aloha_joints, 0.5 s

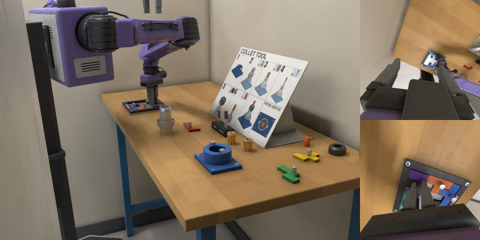R joints 88 10 71 97 -70 -85 8, 399 49 898, 0 0 -100, -97 -25 0, 12. L joints 158 6 8 75 22 -100 37, 541 240 1272, 0 0 -100, 0 -100 0, 94. Torso joints 819. Base. Camera -405 -1316 1333, 54 78 -32, 81 -58 -4
[2.754, 0.101, 0.138, 1.313, 0.392, -1.748, 0.649, 1.00, 1.542, 0.166, 1.242, 1.691, -1.217, -1.475, 0.148, 0.13, 0.819, 0.000, 0.000, 0.000]

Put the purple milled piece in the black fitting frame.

[2.752, 0.100, 0.137, 1.320, 0.387, -1.738, 0.645, 1.00, 1.520, 0.167, 1.244, 1.683, -1.238, -1.475, 0.147, 0.00, 0.822, 0.000, 0.000, 0.000]
